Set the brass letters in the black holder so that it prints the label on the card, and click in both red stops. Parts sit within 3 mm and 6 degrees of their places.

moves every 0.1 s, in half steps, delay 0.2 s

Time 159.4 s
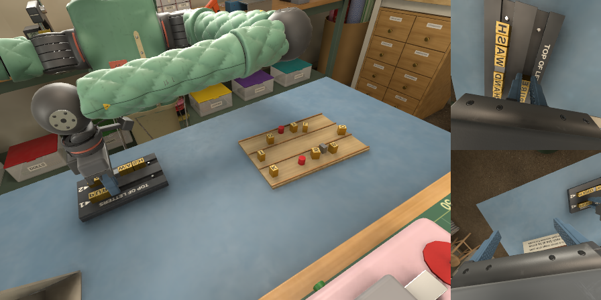C541 R351544322500600500593500536110e247538373 L426603337501600501547501412023e533544404

L500492503
L500484503
L503474503e496492499
L506464503e493484499
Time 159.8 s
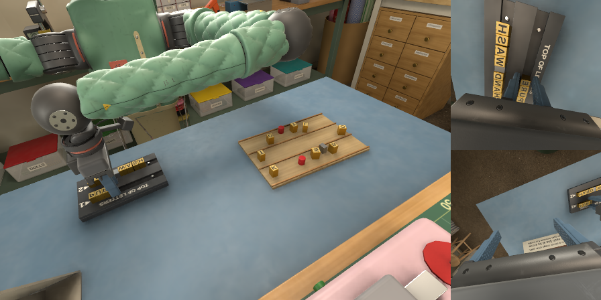C541 R351544322500600500593500536110e247538373 L426602337501600501547501412026e532543404

L520464506
L545472511
L576480517500502500500
L602490522e564506552
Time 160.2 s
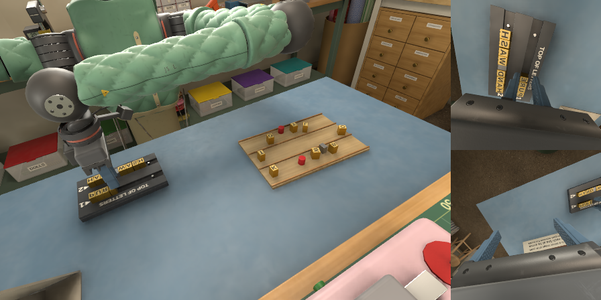C541 R351544322500600500593500536110e247538373 L431595338501600501547501412026e536540407

L613496525e571508562
L620496526500502500500e571512567
L619496525e567516569
L622496525e564518572
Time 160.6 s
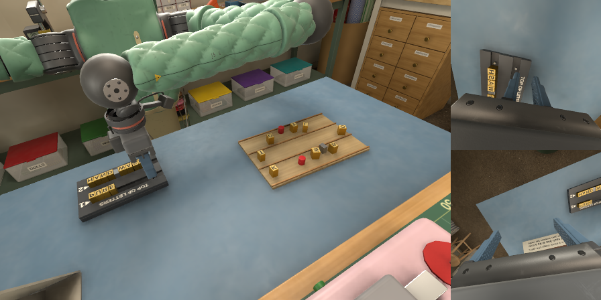C541 R352544323500600500593500536110e247538373 L455594343500600501546500411026e553540422

L620496526e560516573
L620498526500502500500e556516575
L620496526e550514575
L622496525e546516573
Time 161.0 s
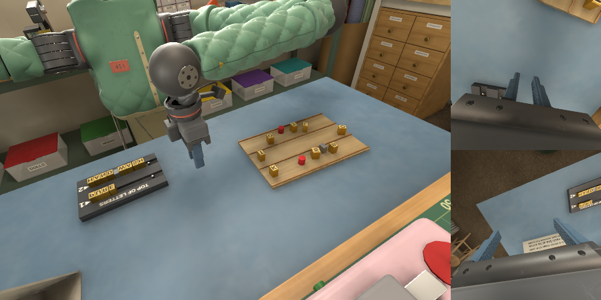C541 R351544322500600500593500536110e247538373 L481594348500600501545500411026e567543441

L619496525e540514570
L620498526501502499500e537516571
L620498526e530516563
L622496525e529518565
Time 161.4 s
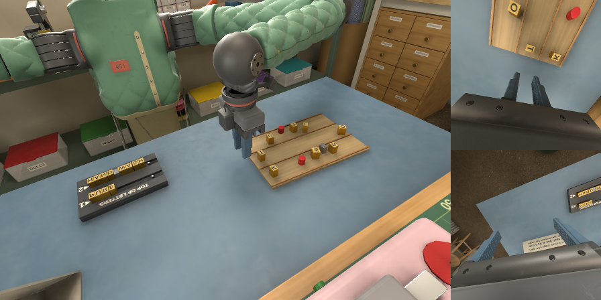C541 R351544323500600500593500536110e247538373 L508594354500600501544501410026e577546459

L620498523e523512559
L622502525499502499500e522514561
L612506523e517518551
L601510523e513518541
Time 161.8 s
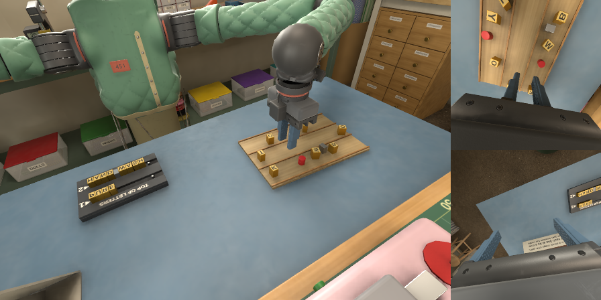C541 R352544322500600500593500536110e247538373 L535594359500600501543501410026e583548476

L578512518500500500500e507512524
L551512511e504508516
L530510507
L510504504
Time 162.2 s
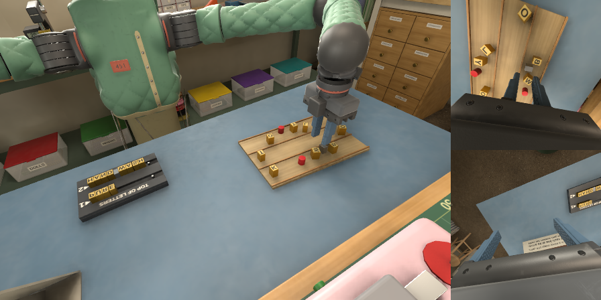C541 R352544323500600500593500536110e247538373 L553597363500600501543501410026e585551485

L501500501
hold
hold
hold
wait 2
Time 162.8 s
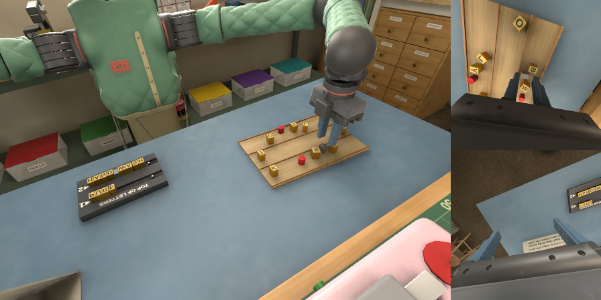C541 R352544322500600500593500536110e247538373 L555598363500600501543501410026e586551485

L496498501
hold
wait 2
L500500503
L500506503
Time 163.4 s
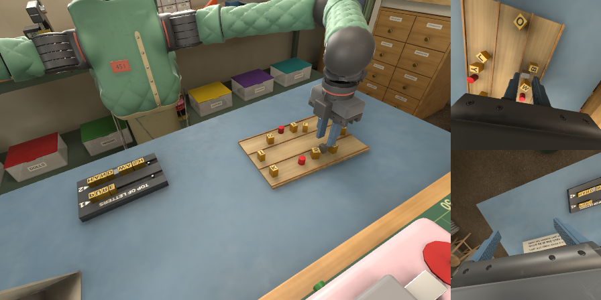C541 R352544322500600500593500536110e247538373 L554598363500600501543501410026e586551485

L499514501
L499520501
L500522503
L500518503
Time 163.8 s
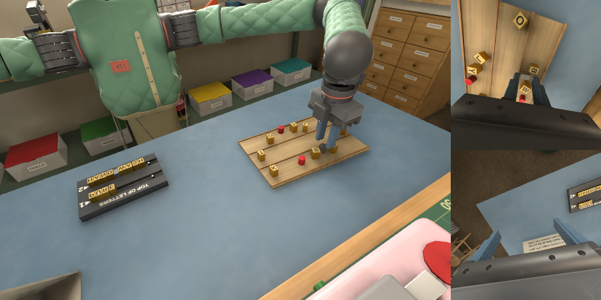C541 R352544323500600500593500536110e247538373 L554601363500600501543501410026e586552485

L500510503
L500504503500500500484
hold
hold
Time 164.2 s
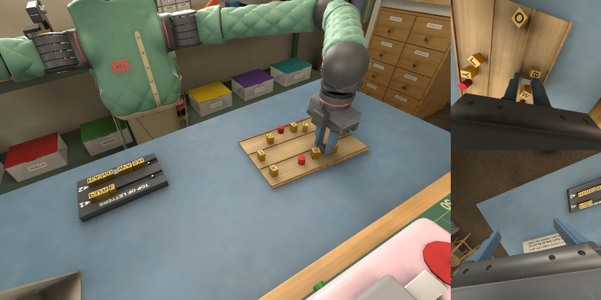C541 R352544323500600500593500536110e247538373 L554605363500600501543501410026e586554486

hold
L499496501
L499486501500500500493
L499472501
L499460501
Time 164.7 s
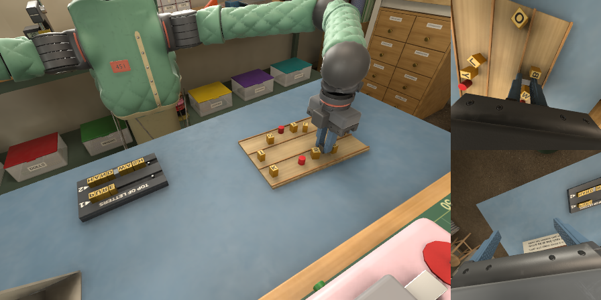C541 R352544322500600500593500536110e247538373 L554605363500600501543501410017e586554485

L494452500
L480458497e494482480
L460468495
L428482488
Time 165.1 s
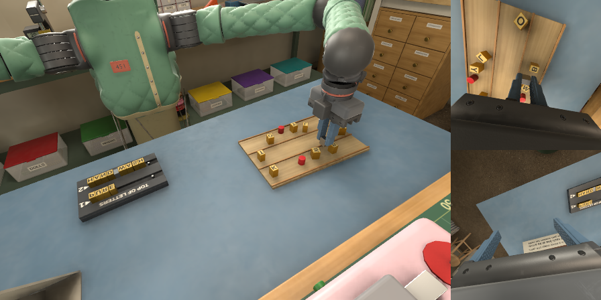C541 R352544323500600500593500536110e247538373 L553596363500600501543501410017e585550484

L402494482
L387498481e480492432
L380498479e474486424
L377496479500498500500e471488421
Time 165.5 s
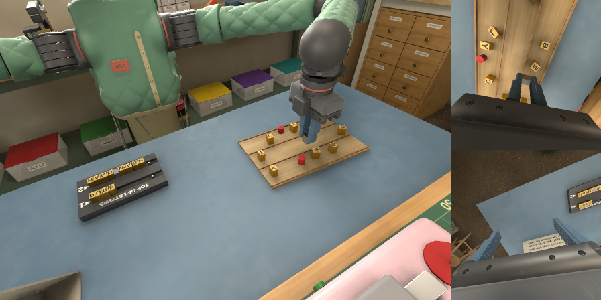C541 R352544322500600500593500536110e247538373 L536594360501600501543501410017e583548474

L381498481e467496417
L380498479e464494417
L380498479499498501500e460494415
L378498481e454494413
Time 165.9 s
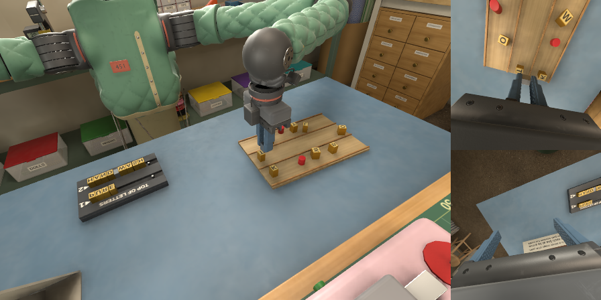C541 R351544322500600500593500536110e247538373 L509594354501600501544501410017e576545457

L381498481e447498408
L383498479e443496410
L384498481e439498411
L380498479500498500500e432496410
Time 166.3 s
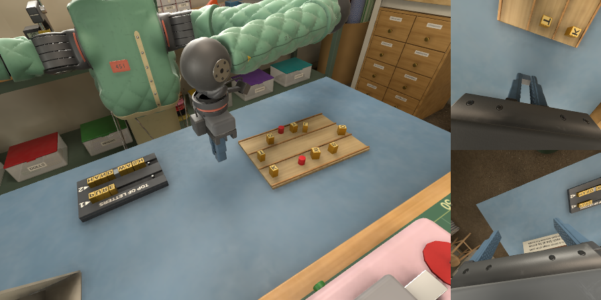C541 R351544322500600500593500536110e247538373 L481594349501600501545500411017e565543439

L377498479e426498410
L380500479e423496416
L381502481499498501500e420502418
L395502484e426504430
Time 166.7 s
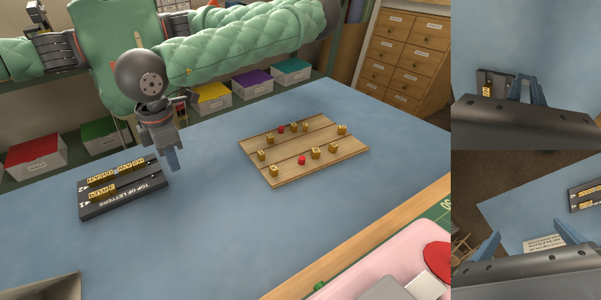C541 R351544322500600500593500536110e247538373 L454594343501600501546501411017e550540420

L411504488e430504440
L436504490e446506455
L463504495
L482502499
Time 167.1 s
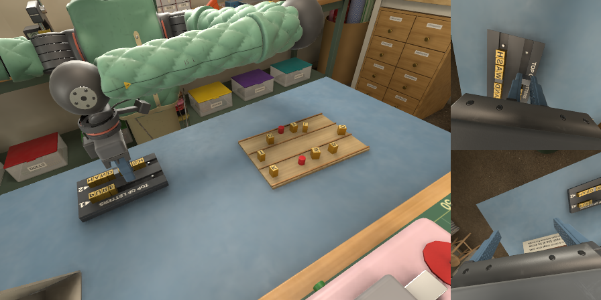C541 R351544322500600500593500536110e247538373 L432596339501600501546500411017e537540408

L493500501
hold
hold
hold
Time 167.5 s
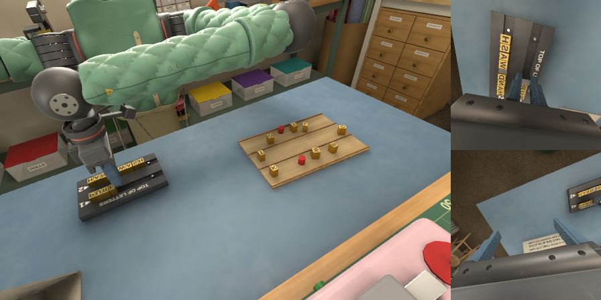C541 R352544322500600500593500536110e247538373 L429597338501600501546500411017e535540406

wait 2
L504496501
hold
L503498503
hold
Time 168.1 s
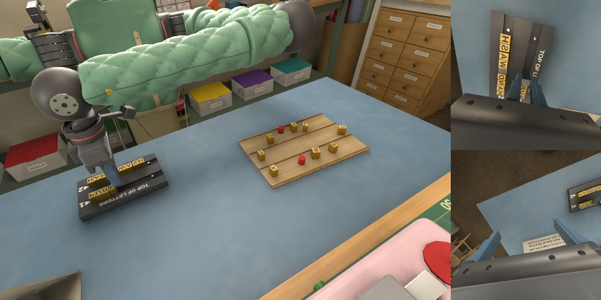C541 R351544322500600500593500536110e247538373 L429597338501600501546500411017e535540406

hold
L501502501
L501506501500498500500
L501512501
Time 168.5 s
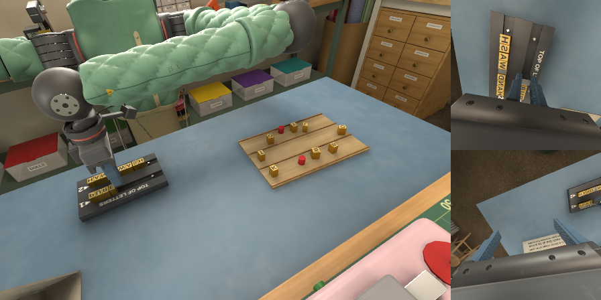C541 R351544322500600500593500536110e247538373 L429597338501600501546500411017e535541406

L503516503
L501518504
L500514503
L500510503
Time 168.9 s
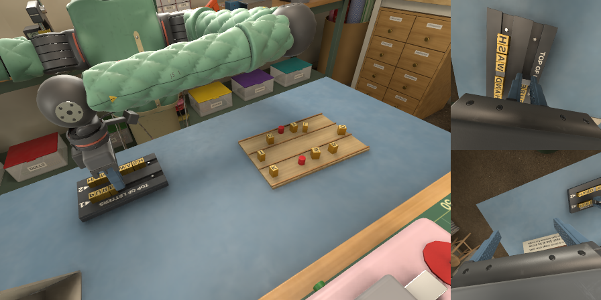C541 R351544322500600500593500536110e247538373 L429600338501600501547500412017e535542406

L499504501
L499502501
hold
L501498501
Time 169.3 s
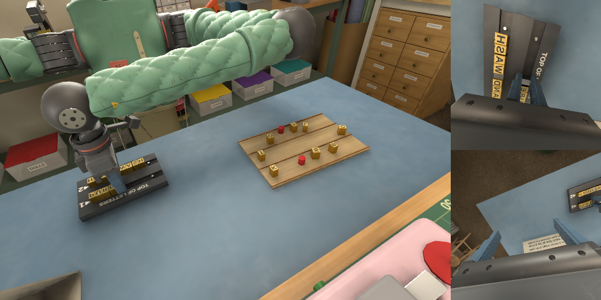C541 R351544322500600500593500536110e247538373 L429603338501600501547500412017e535544406

hold
hold
L500498503500500500515
L500498503500500500509
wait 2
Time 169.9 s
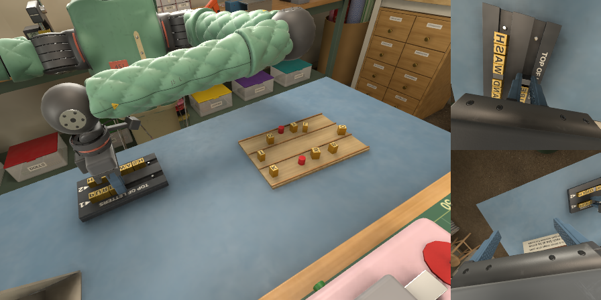C541 R351544322500600500593500536110e247538373 L429603338501600501547501412031e535544405

hold
hold
L501494501
L501488501
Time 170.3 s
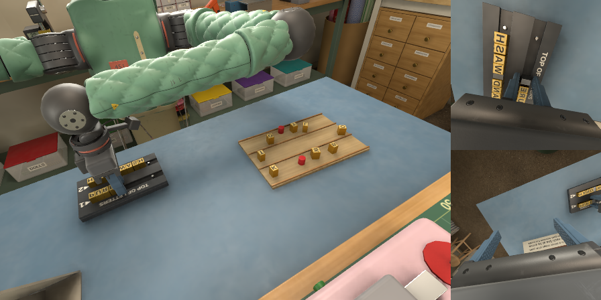C541 R351544322500600500593500536110e247538373 L429604338501600501547501412026e535544405

L500480503
L503470503
L511464503499498501500e501486504
L535468507499490501500e517484517
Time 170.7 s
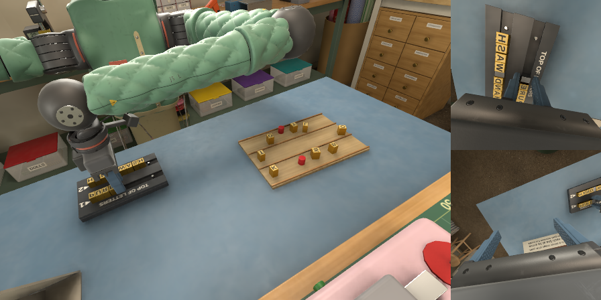C541 R351544322500600500593500536110e247538373 L429600338501600501547501412026e535543406

L562476514500484500500
L592484518500478500500
L612494521500472500500
L625496522500468500500e574510570
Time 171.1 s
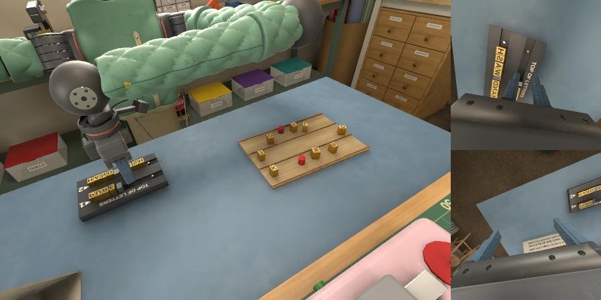C541 R352544322500600500593500536110e247538373 L442595340500600501557500418026e544540414

L626496523500468500500e567506572
L626496523501466499500e564506575
L623498523501468499500e558508575
L627496522499468499500
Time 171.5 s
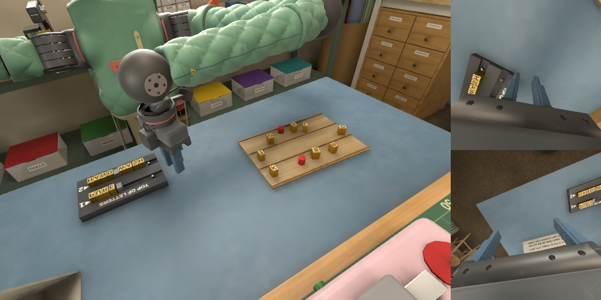C541 R351544323500600500593500536110e247538373 L469595345500600501575500434026e560541432

L625496522499468499500
L625496522501468499500e543510570
L626496523501468499500e539510569
L626496523500468500500e534512568
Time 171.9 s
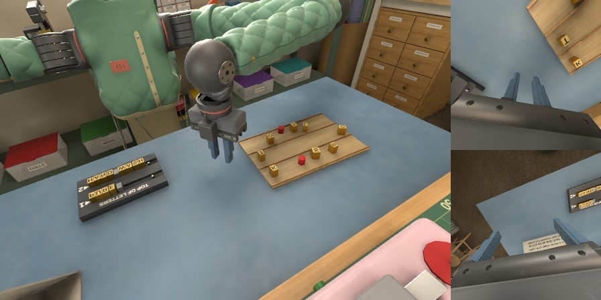C541 R352544322500600500593500536110e247538373 L497594350501600501589500455026e572542451

L626498523500466500500e531512568
L626500523499468499500e527514563
L625502522499468499500e523516556
L612508521500472500500e517516545
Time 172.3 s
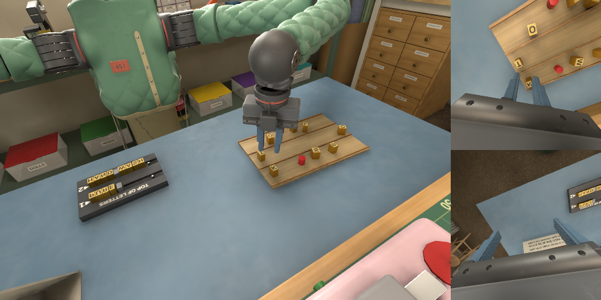C541 R351544322500600500593500536110e247538373 L524594355500600501598500478026e580544468

L592512518500476500500e511512534
L569512512500482497500e507510521
L540508508500490497500e503510506
L520506506500494500500
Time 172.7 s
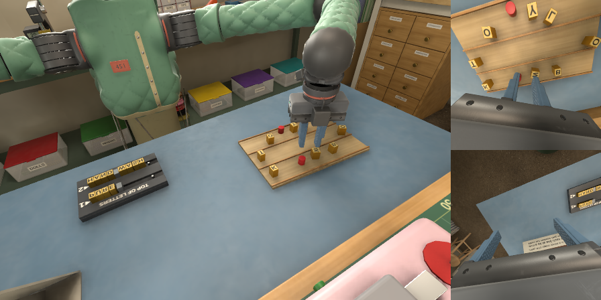C541 R352544323500600500593500536110e247538373 L545597359500600501600500497026e584547479

L507502501
L501498501
hold
hold
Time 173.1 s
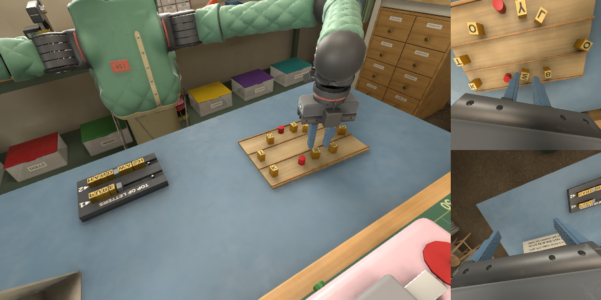C541 R352544322500600500593500536110e247538373 L548598359500600501600500499026e584548480

hold
hold
hold
L499498501
L497498503
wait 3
